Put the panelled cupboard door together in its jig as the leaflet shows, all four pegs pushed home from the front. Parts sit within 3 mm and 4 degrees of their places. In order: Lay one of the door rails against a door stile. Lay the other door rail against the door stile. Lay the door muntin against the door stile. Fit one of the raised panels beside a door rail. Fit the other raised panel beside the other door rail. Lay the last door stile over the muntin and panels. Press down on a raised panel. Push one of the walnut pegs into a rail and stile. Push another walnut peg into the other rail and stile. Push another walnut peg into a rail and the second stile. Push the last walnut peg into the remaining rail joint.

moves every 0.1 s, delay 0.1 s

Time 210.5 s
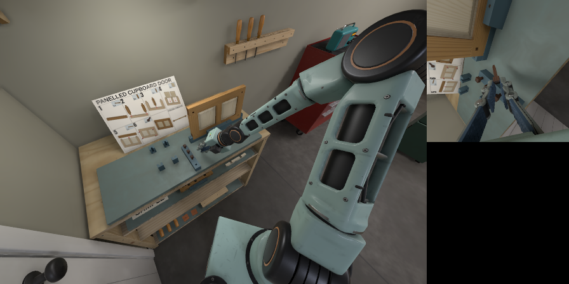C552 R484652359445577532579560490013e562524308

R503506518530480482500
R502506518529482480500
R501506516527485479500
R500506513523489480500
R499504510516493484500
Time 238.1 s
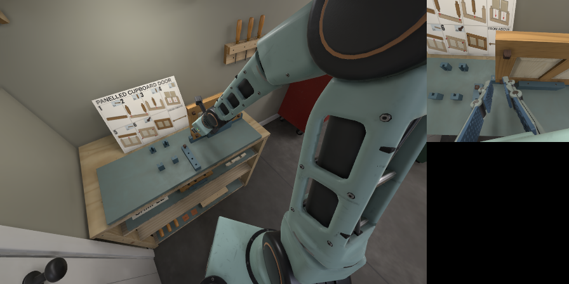C552 R478628370467580551563478575028e531506285

R483518493492478467500
R482517494494478466500
R482515494495478466500
R481514495495478465500
R481513495496478465500
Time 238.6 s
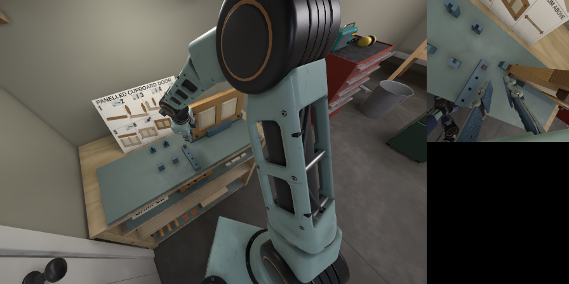C552 R468638366506595531507468595028e512516295

R481512496497480465500
R481511496497480464500
R483511497498483466500
R487511497499485470500
R492509498499489478500
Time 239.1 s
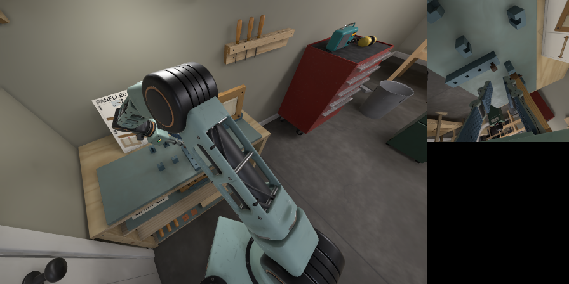C552 R459644364552578536456488589028e484539301

R496507500500494487500
hold
R500502500500499499500
hold
R500500500500500500500
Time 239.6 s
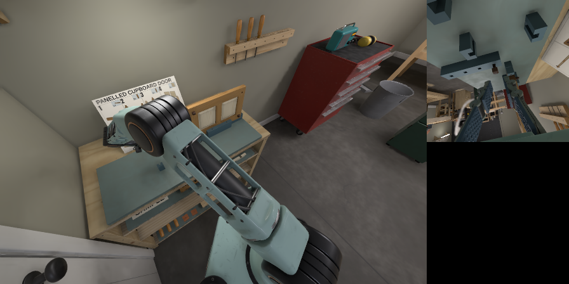C552 R456647363564565542445501583028e474551299

R500500500
R501501500
R502505501
R504509503
R506513504
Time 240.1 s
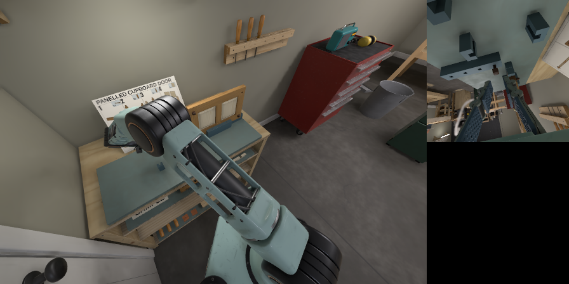C552 R457648364564565542445501583028e474551300

R506515504
R505513504
R503508502
R502504501
R501501500500500501472
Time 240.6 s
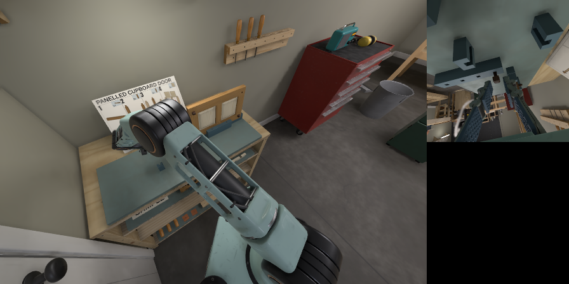C552 R459654365564565542445501583028e474554301

R500500500
hold
hold
hold
hold
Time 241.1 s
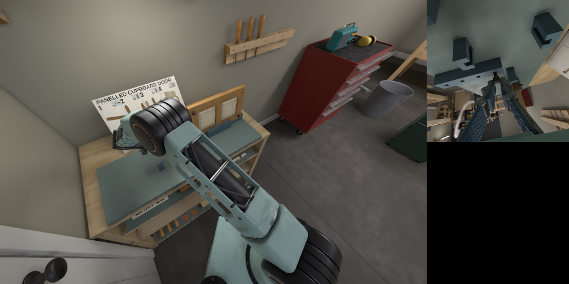C552 R459655365563565542445500584013e474554302

R500499500
R500494500
R500488500
R500481500
R501476500500501500500
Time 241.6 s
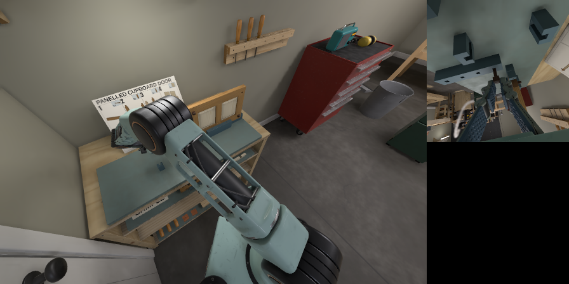C552 R459651365563565542445500583013e475552301

R510476500498505505500
R522479502496510511500
R538478505495516518500
R550475507495520524500
R556474509496522527500
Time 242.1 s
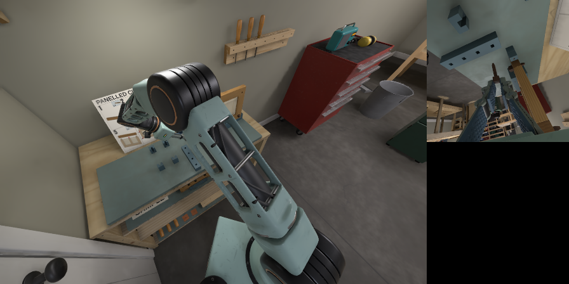C552 R471638367555579528461495592013e488537303

R558476513497524527500
R558480519499525527500
R559483524501525527500
R557484527503525527500
R555485529505525526500
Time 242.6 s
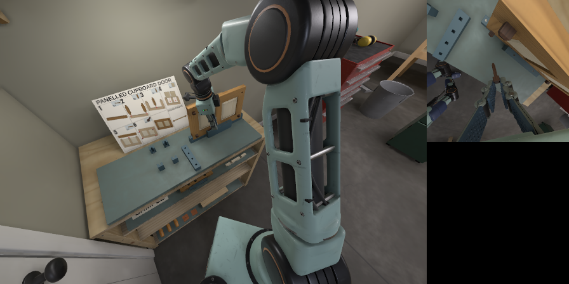C552 R502627377516598510510488599013e523517302

R556485531507526525500
R556485533509526525500
R553486535512526525500
R552487538514527526500
R546489538514525524500
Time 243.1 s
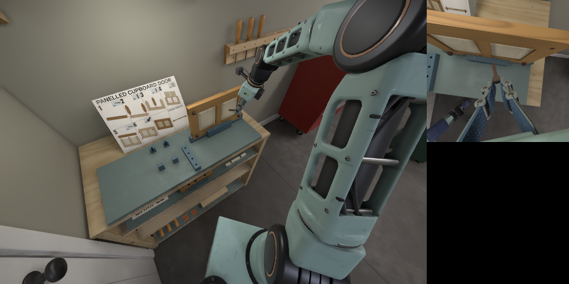C552 R531619395477593528560491579013e550513298

R539491539514524522500
R524495530510517516500
R512498521507510510500
R502499511
R499500503501501501500
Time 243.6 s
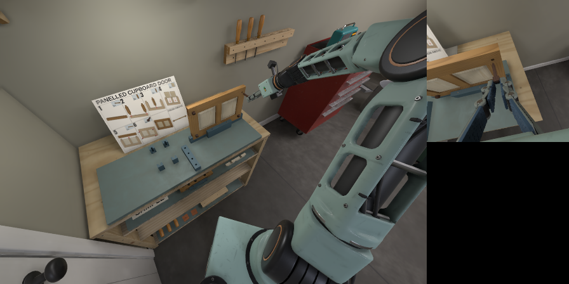C552 R546615411464577553583501555013e569518297

hold
hold
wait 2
R499501500
hold
hold
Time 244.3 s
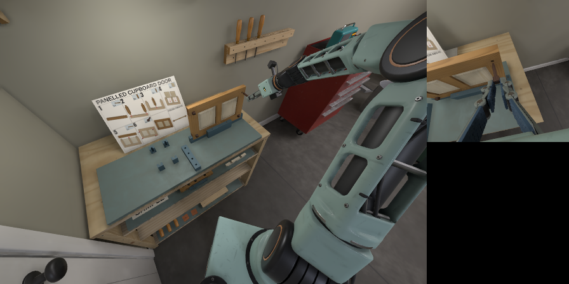C552 R546615412464576554584501555013e569518297

hold
R499500500
R498500501
R498500502501500500500
R498501504
R497501504
R497500505
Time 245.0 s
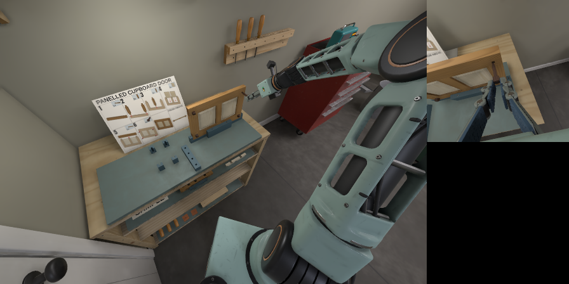C552 R545615413464576554584501555013e569519298

R497500505
R497500505
R496500505
R496500505
R497500505
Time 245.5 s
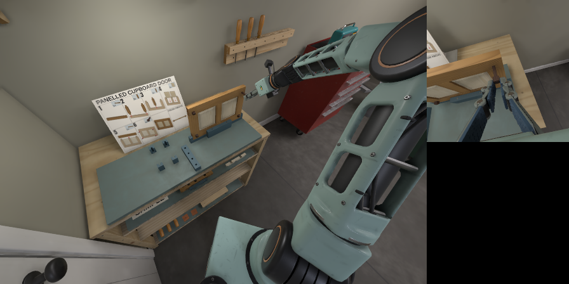C552 R543615415464576554584501555013e568520300

R497500505
R497500505
R497500504
R497500504
R496500505
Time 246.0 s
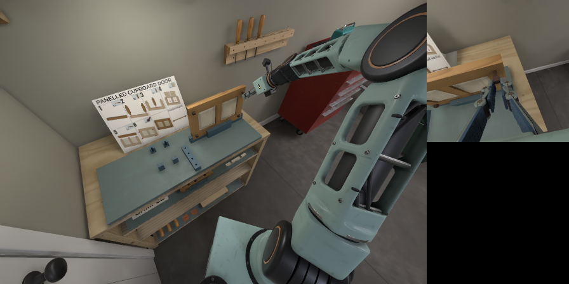C552 R541615418464576554584501555013e567521302

R496500505500499500500
R497500505
R497500504
R497500504
hold
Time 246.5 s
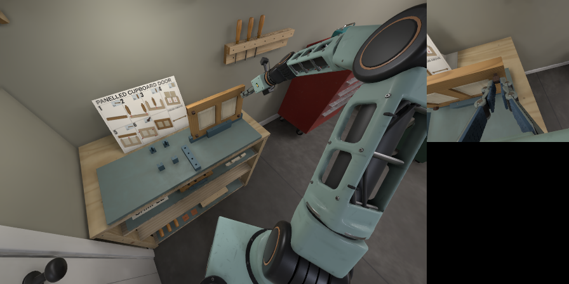C552 R540615420463576554583501555013e566522304

R499500501
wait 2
R500500499
R502500497
R502500496
R502500496500500500513
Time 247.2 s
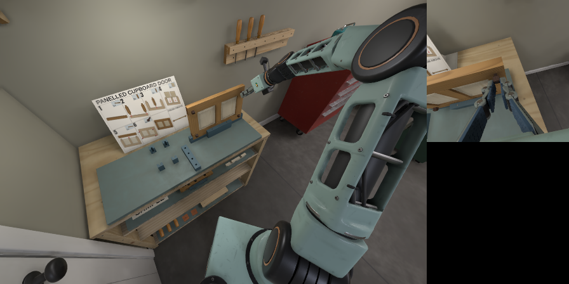C552 R540615420464576554583501555013e566522304

hold
R501500499
hold
hold
R502500497
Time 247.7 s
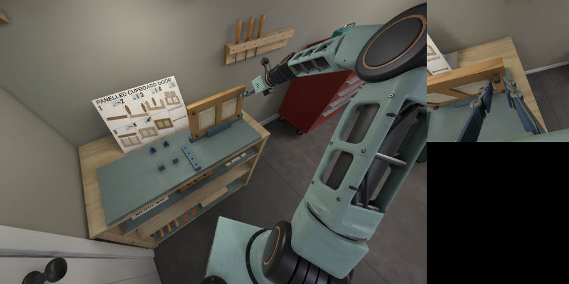C552 R540615419464576554583501555026e567521303

R504500494
R505500493
R504500494
hold
R501500499
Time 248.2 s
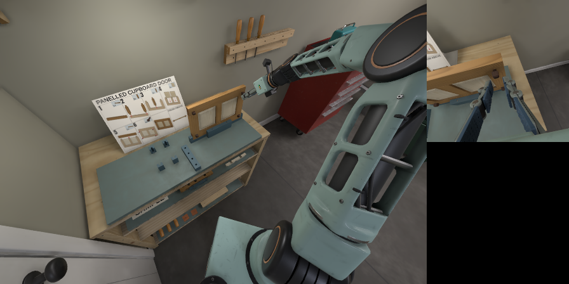C552 R542615417464576554583500555026e568520301

hold
R500500499500500500474
hold
R500500500
hold
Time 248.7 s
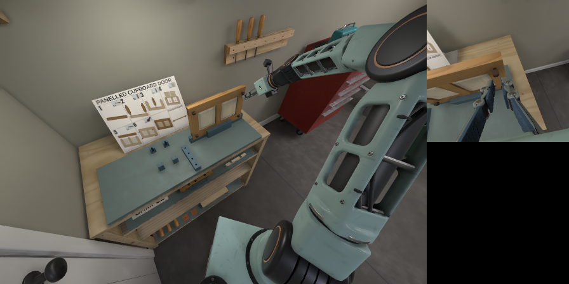C552 R542615416464576554583501555011e568520301

hold
hold
R499500502
R497500505
R496500506
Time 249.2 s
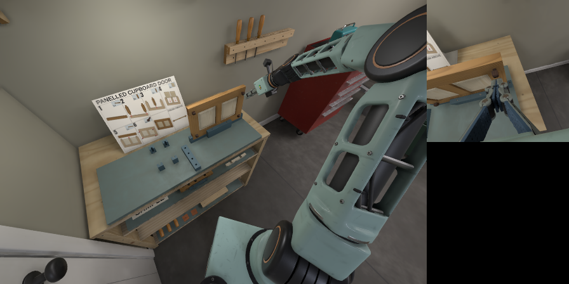C552 R542615417464576554583500555000e568520301

R496500505
R498500504
hold
R499500500
hold
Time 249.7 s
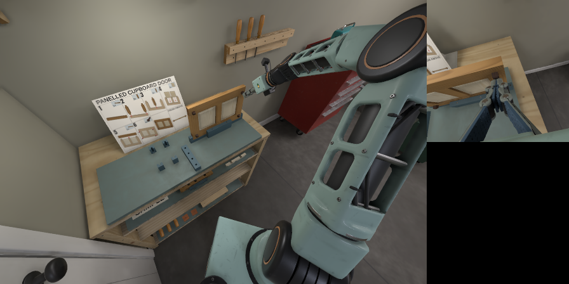C552 R541615419464576554583501555000e567521303

hold
hold
hold
R501499500
hold
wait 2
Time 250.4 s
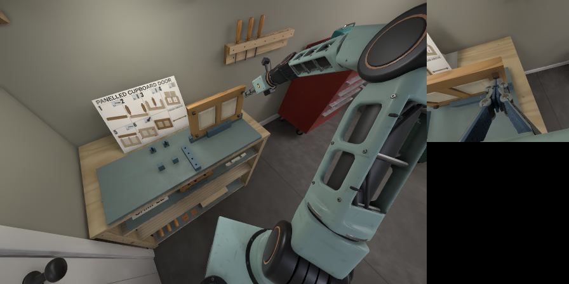C552 R541615419464576554583501555000e567521303

R503501495
R506500489499500500540
R502494483498500499540
R494488479496500498540
R483481472494500496540
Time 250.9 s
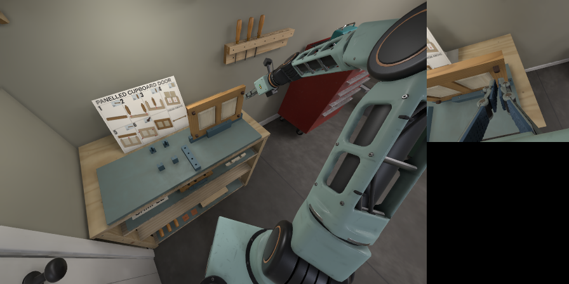C552 R541613413464577553583501555012e567519299

R476475467493500495540
R473473467493500495540
R475476470493500496540
R482484479495500497540
R489490487497500498540
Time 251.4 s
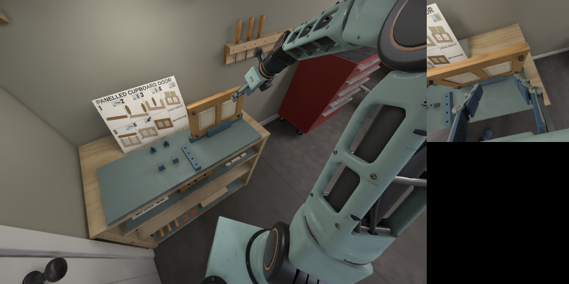C552 R529601397471585544583501555082e553507287

R495495494498500499540
R499499498499499500535
hold
hold
hold
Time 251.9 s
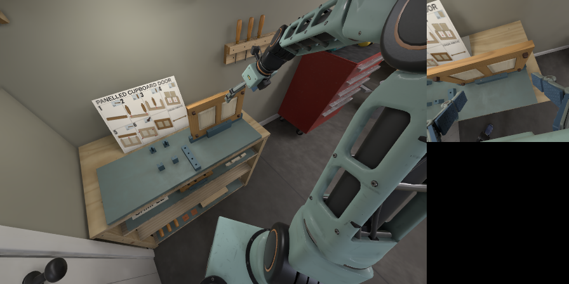C552 R528599395471586542583501555138e550506284

hold
hold
hold
hold
hold
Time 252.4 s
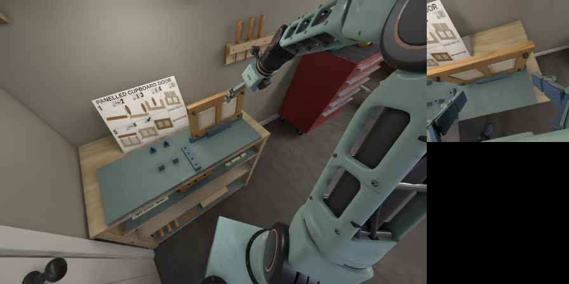C552 R528599395471586542583501556138e550506284

hold
hold
hold
hold
hold
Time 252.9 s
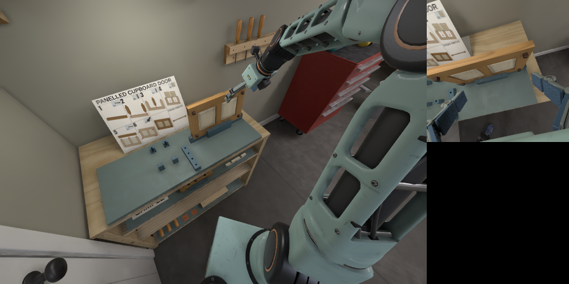C552 R528599395471586542583501556138e550506284

done
